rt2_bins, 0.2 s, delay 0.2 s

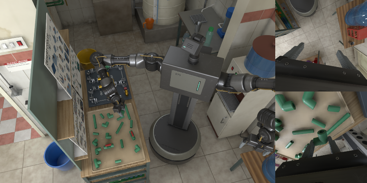R 320 -404 113, -1 20 -98, -100 -9 -1, 44. L 419 446 399, 0 0 -100, 0 100 0, 110. Camera 1038 70 1549, -53 -25 -81, -38 92 -3

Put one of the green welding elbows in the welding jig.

0 96 110 128 127 129 137 170 128 128 128 128 128 128 0
